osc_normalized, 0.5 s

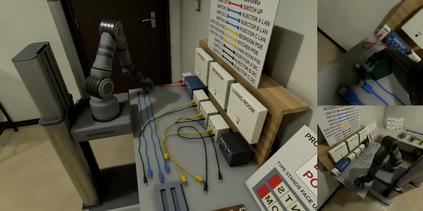R 299 321 780, -1 14 -99, 100 3 0, 22, tips 13 22 105, 20 57 105, 5 57 105. Base. Camera 226 -839 1455, 10 81 -58, 98 -17 -7

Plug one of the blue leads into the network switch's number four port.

[0.002, -0.005, -0.055, 0.003, -0.014, 0.000, 0.44, 0.000, 0.000, 0.000, 0.000, 0.000, 0.000, 0.000, 0.000, 0.000, 0.000, 0.000, 0.000]
